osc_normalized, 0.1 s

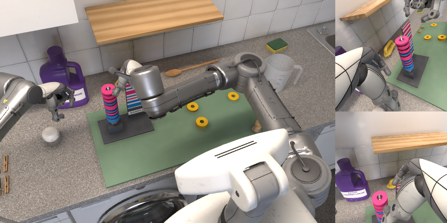R 649 58 315, 37 46 -81, 82 -57 6, 33, tips 14 16 124, 16 85 125, 7 47 80, -11 44 71. L 654 236 245, -18 -19 -96, -72 69 0, 23, tips 15 -23 122, 17 -78 124, 7 -48 80, -11 -44 71. Camera -78 221 1054, 57 -28 -77, -41 -91 3

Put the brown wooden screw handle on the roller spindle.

[0.000, 0.000, 0.000, 0.000, 0.000, 0.000, 0.33, -0.003, -0.006, 0.010, 0.000, 0.015, 0.015, 0.000, 0.000, 0.015, 0.000, 0.000, 0.000, 0.000, 0.000, 0.000, 0.000, 0.000, 0.000, 0.56, 0.000, 0.000, 0.000, 0.000, 0.000, 0.000, 0.000, 0.000, 0.000, 0.000, 0.000, 0.000]
